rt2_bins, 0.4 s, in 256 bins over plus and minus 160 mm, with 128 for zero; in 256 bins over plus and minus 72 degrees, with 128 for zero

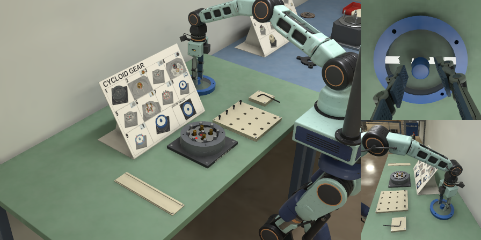R 699 -63 32, 0 0 -100, 30 -95 0, 50. Base. Camera -506 1442 1064, 55 -63 -55, -76 -65 0

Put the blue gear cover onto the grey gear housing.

0 128 128 128 128 128 128 222 128 128 128
